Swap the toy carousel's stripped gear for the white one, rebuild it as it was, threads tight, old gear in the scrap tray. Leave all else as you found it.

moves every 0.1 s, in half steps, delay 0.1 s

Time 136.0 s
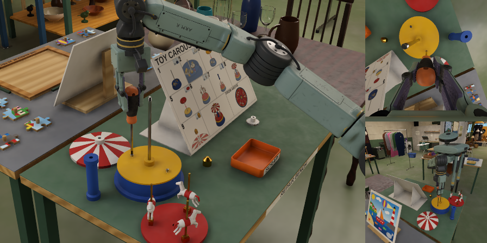C531 R476649524500600499414500449031e559622529

R497498501498434499500
R498494499500482500500
R501492498500542500500
R503494499500590500500
R502498501500610500500
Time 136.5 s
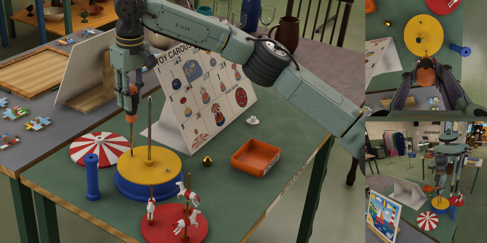C531 R476648523501600499423500436031e558622528

R500500500500612500500
R501500498500614500500
R501500498500612500500
R499500497500612500500
R499498497500614500500
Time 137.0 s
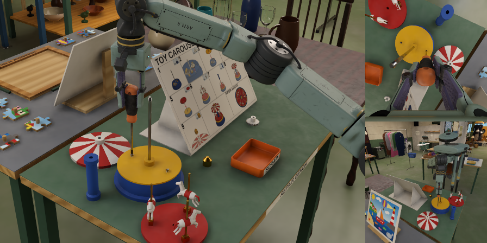C531 R476648523500600499411500546031e560620529

R499498497500612500500
R498500499500614500500
R498500499500612500500
R498500499500610500500
R500498500500612500500
